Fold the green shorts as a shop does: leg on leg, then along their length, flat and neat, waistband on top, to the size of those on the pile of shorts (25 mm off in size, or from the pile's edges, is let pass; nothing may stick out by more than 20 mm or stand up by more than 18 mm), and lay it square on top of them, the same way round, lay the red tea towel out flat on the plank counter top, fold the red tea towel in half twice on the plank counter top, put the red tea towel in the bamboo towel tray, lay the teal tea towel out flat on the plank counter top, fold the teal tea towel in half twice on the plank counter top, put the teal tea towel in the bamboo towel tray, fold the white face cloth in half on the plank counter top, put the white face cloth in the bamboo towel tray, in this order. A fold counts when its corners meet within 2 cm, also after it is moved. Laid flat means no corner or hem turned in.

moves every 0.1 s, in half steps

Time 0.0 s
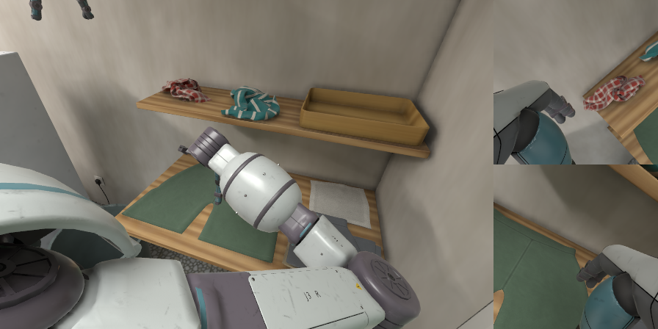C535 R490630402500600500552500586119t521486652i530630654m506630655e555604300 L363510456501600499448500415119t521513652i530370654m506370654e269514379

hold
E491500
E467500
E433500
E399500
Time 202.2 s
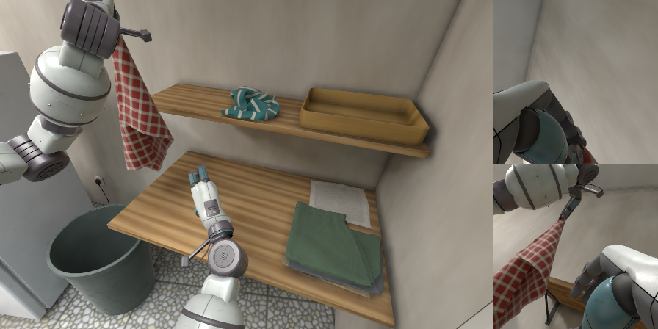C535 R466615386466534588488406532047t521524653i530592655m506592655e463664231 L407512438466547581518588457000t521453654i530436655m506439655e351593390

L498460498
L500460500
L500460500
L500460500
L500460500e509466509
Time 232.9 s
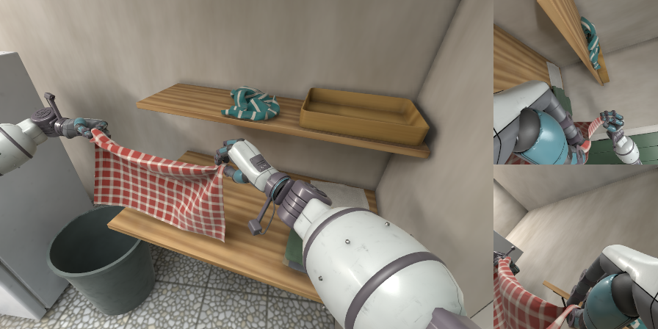C535 R487588376448556565465417544000t522551651i530570654m506568653e553556226 L382588414556485419419469450000t520453654i530437655m506439655e266615352

hold
hold
hold
hold
hold
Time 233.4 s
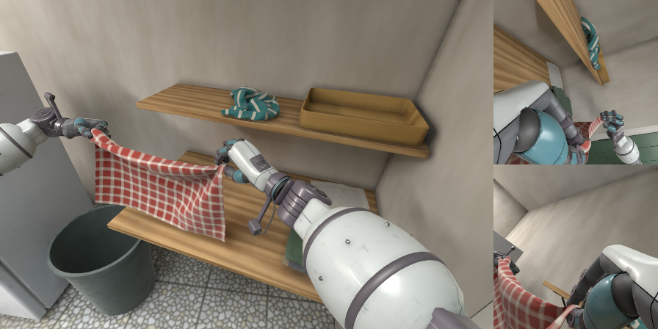C535 R487588376448556565465417544000t522551651i530570654m506568653e553556226 L382588414556485419419469450000t520453654i530437655m506439655e266615352

hold
hold
hold
L500500500494500503500
L500502498488500505500
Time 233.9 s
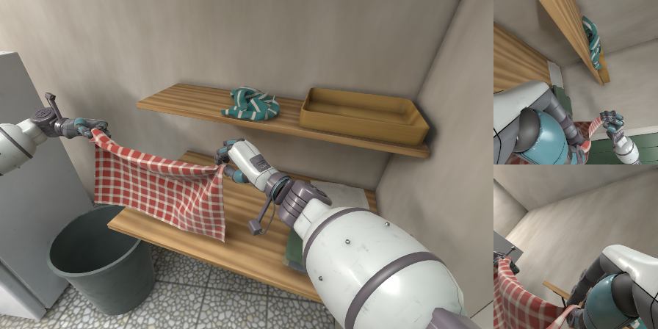C535 R487588376448556565465417544000t522551651i530570654m506568653e553556226 L382588414556483419419467451000t520453654i530437655m506439655e266614352

L500502498482500506500
L500504498477500508500
L500504500471500511500
L500502500467500511500
L500502498467500511500e482482498
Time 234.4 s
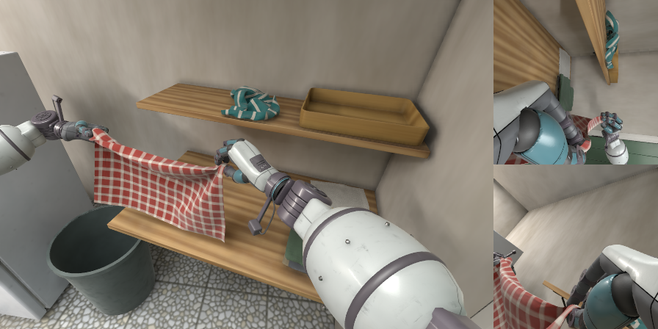C535 R487588376448556565465417544000t522551651i530570654m506568653e553556226 L382588414558470424422452460000t520453654i530437655m506439655e263612351

L498504496467500513500
L498502498467500513500
L500504496467500511500
L500504498467500511500
L500504498467500513500
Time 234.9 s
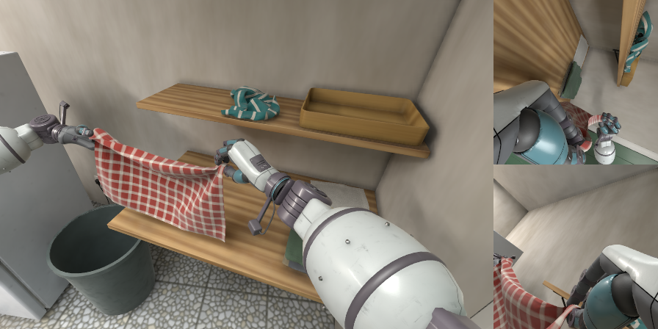C535 R487588376448556565465417544000t522551651i530570654m506568653e553556226 L382589413562455435428434477000t520453654i530437655m506439655e259609350

L498502498467500513500
L498502496467500511500
L498502496467500511500
L500502496467500513500e487494493
L498500496467500513500e493502489
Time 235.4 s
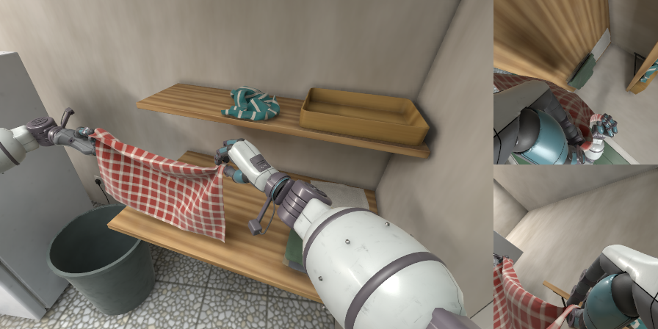C535 R487588376448556564465417544000t522551651i530570654m506568653e553556226 L382589413568444452437422501000t520453654i530437655m506439655e255605349

L500502496467500511500
L500500496469500511500e495504488
L500504496467500511500e497512488
L500502496467500511500e501518486
L498500496467500511500e499516486
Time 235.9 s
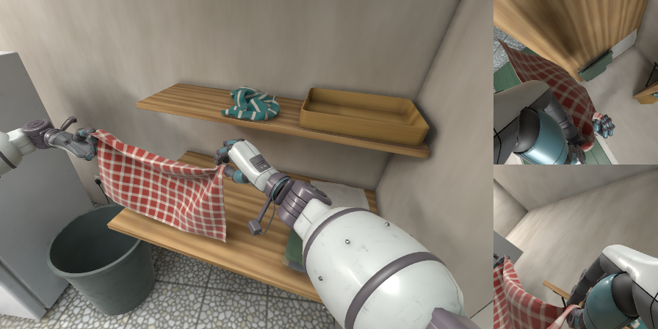C535 R487587376448556565465417544000t522551651i530570654m506568653e553556226 L382589413574439470445420525000t520453654i530437655m506439655e254608346

L498498496467500511500
L497500494467500513500e495504490
L498496496467500513500e501510488
L500500496467500511500e505518488
L500500496467500511500e501514490
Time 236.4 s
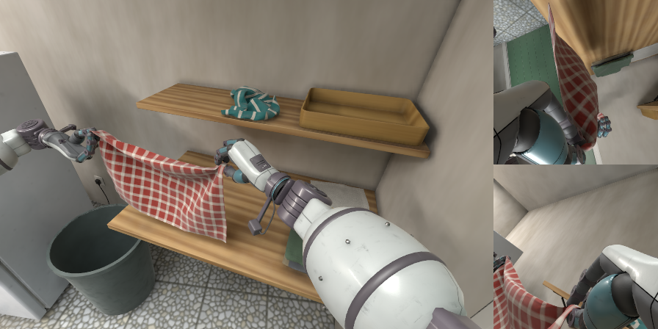C535 R487588376448556565465417544000t522551651i530570654m506568653e553556226 L381589413580441488453426549000t520453654i530437655m506439655e253610342

L500500496467502511500
L500498496467500511500e497502492
L498498498467500511500e499506490
L498498496467500511500
L500498496469500511500
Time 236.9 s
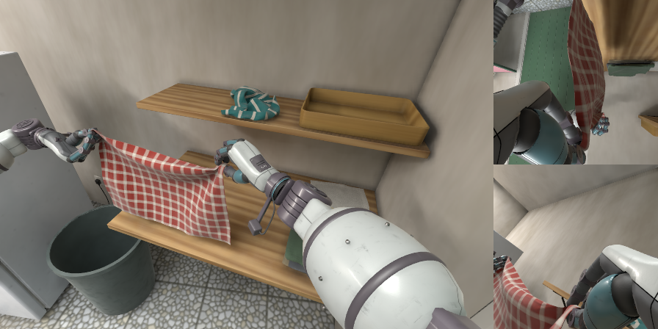C535 R487588376448556565465417544000t522551651i530570654m506568653e553556226 L381589413586449505460440569000t520453654i530437655m506439655e252610340

L500496496471500511500
L500498498473500508500
L500498498479500508500
L498500500486502505500
L498498500494502503500
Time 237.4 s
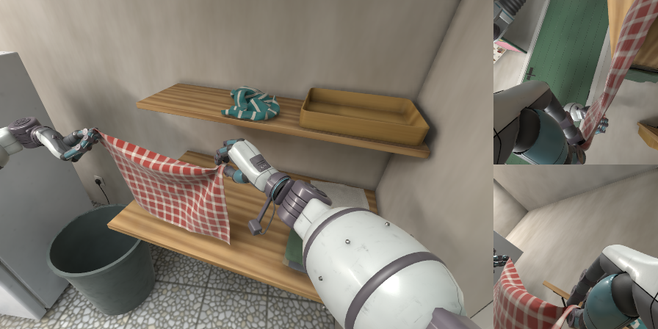C535 R487587376448556565465417544000t522551651i530570654m506568653e553556226 L381589413589456513464451579000t520453654i530437655m506439655e249606341

L500500500498500500500
hold
hold
hold
hold
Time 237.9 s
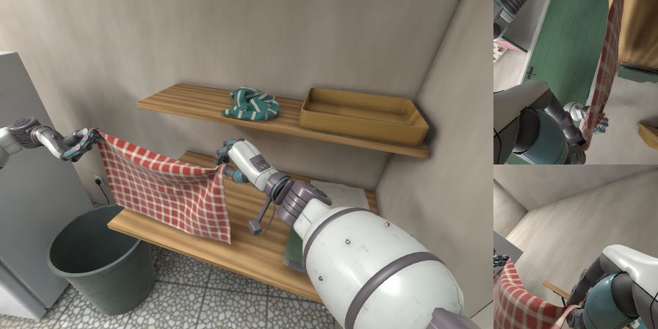C535 R487588376448556565465417544000t522551651i530570654m506568653e553556226 L381589413589457514464452580000t520453654i530437655m506439655e249605341

hold
hold
hold
hold
hold
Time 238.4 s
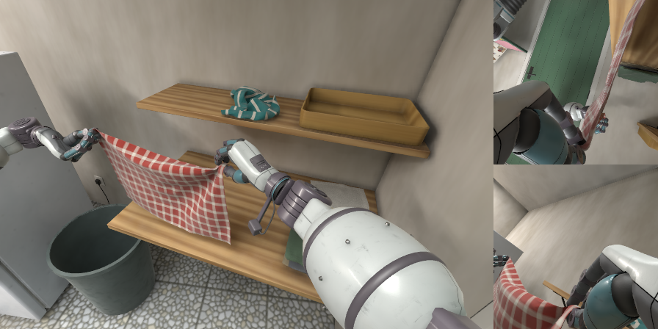C535 R487588376448556565465417544000t522551651i530570654m506568653e553556226 L381589413589457514464452580000t520453654i530437655m506439655e249605341

hold
hold
hold
hold
hold
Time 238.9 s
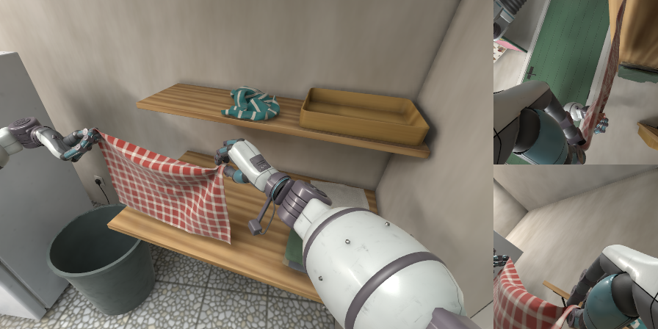C535 R487588376448556565465417544000t522551651i530570654m506568653e553556226 L381589413589457514464452580000t520453654i530437655m506439655e249605341

hold
hold
hold
hold
hold
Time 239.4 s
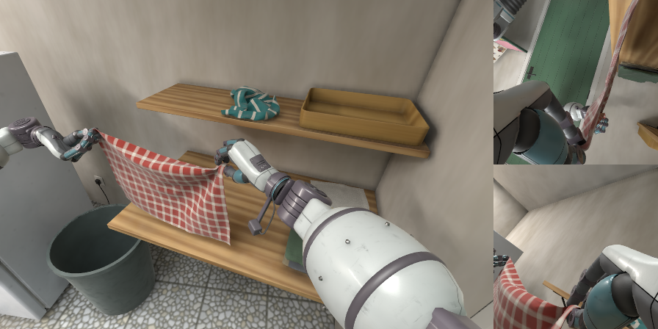C535 R487588376448556565465417544000t522551651i530570654m506568653e553556226 L381589413589457514464452580000t520453654i530437655m506439655e249606341

hold
hold
hold
hold
hold
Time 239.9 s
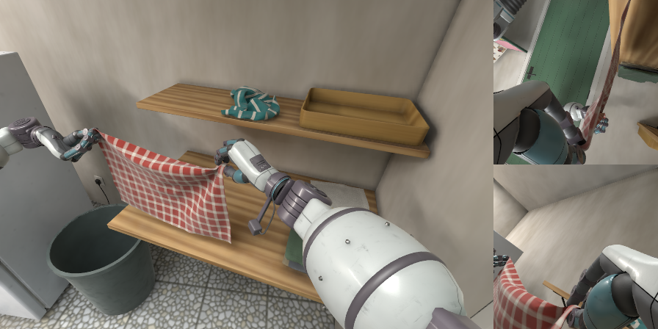C535 R487588376448556565465417544000t522551651i530570654m506568653e553556226 L381589413589457514464452580000t520453654i530437655m506439655e249606341

hold
hold
hold
hold
hold
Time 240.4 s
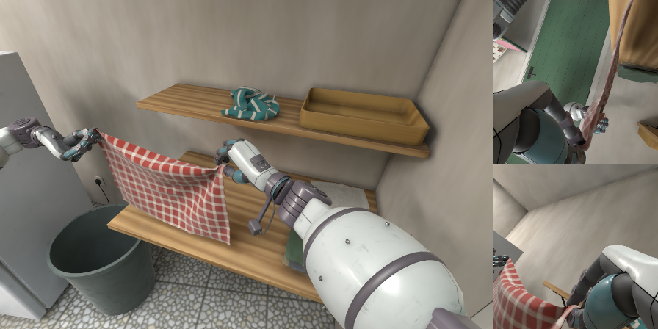C535 R487588376448556565465417544000t522551651i530570654m506568653e553556226 L381589413589457514464452580000t520453654i530437655m506439655e249605341

hold
hold
hold
hold
hold
hold
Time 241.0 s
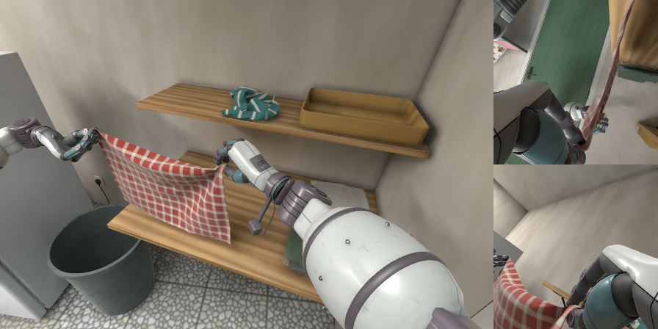C535 R487588376448556565465417544000t522551651i530570654m506568653e553556226 L381589413589457514464452580000t520453654i530437655m506439655e249605341

hold
hold
hold
hold
R500500498
R500500496 L500500498 B501499500
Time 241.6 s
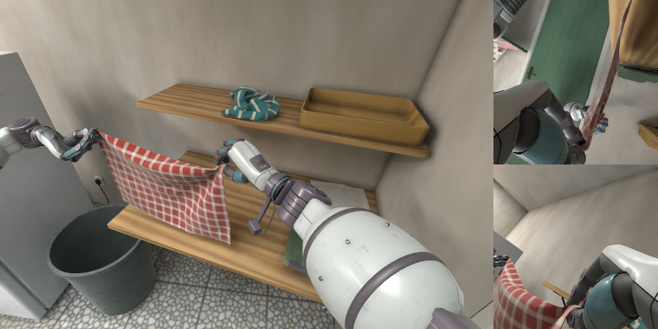C535 R487588376448556565465417544000t522551651i530570654m506568653e553556226 L381589413589457514464452580000t520453654i530437655m506439655e249605341

R497500494 L497500494 B503499500
R497500492 L497500490 B505500500
R497500488 L497502488 B507500500
R495500486 L495502486 B508500500
R492500483 L492500483 B510500500
